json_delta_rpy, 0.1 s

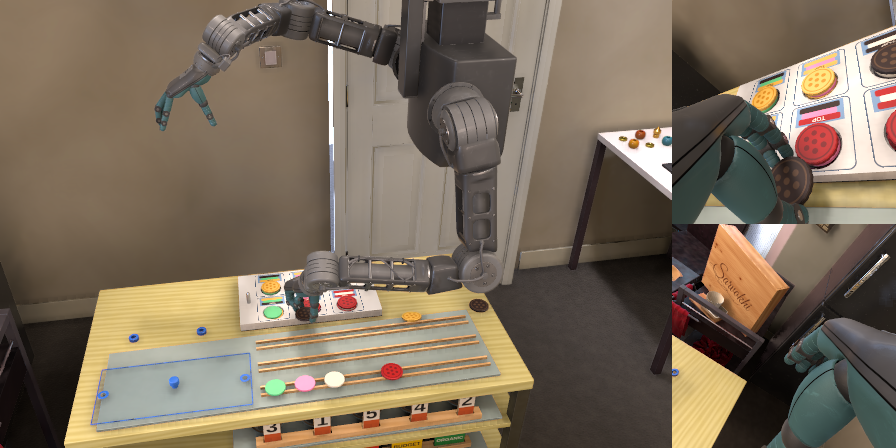R 636 -9 488, 0 0 -100, 100 0 0, 96, tips 15 -12 123, 21 106 124, 4 106 125, -13 107 122. L 397 206 54, -1 0 -100, -46 89 1, 46, tips 15 -16 125, 24 -77 125, 6 -77 125, -10 -41 61. Base. Camera 512 1425 1095, -13 -83 -54, -99 16 -1

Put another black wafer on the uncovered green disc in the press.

{"left": {"position": {"x": 17.9, "y": -11.6, "z": -1.1}, "rotation": {"roll": -0.1, "pitch": 0.0, "yaw": 0.2}, "grip": 0.32}}
